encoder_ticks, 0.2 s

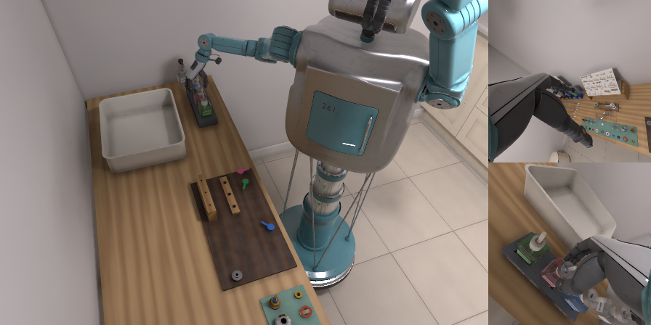R joints -48 24 83 70 73 -71 -51, -94 -692 125, -16 11 -98, 80 -57 -20, 41, tips 15 19 124, 24 75 125, 6 75 125. L joints 152 -9 -59 19 66 -110 27, 415 60 867, 19 0 -98, -98 0 -19, 96, tips 15 12 123, 21 -106 124, 4 -106 125. Torso joints 435. Base. Camera 1007 134 1133, -59 -31 -75, -47 88 0
1503,2319,2997,2846,2874,1243,1464,41,15,19,124,24,75,125,6,75,125,3781,1951,1375,2269,2799,791,2353,96,15,12,123,21,-106,124,4,-106,125,435,0,0,2048

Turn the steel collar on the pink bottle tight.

1486,2409,2977,2699,2985,1142,1091,41,15,20,124,24,75,125,6,75,125,3781,1950,1375,2267,2799,792,2352,96,15,12,123,21,-106,124,4,-106,125,435,0,0,2048
